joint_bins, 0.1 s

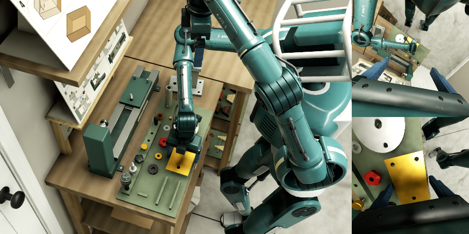R joints 83 19 -110 108 77 -71 22, 359 -31 37, 0 0 -100, -94 34 0, 94. L joints 153 -5 -112 55 155 -109 58, 349 -48 563, 0 0 -100, 0 100 0, 110. Torso joints 452. Base. Camera 456 743 1324, -5 -59 -80, -100 3 4

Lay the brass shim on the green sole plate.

128 128 128 128 128 128 127 125 128 128 128 128 128 128 128 255 128 128 128 128
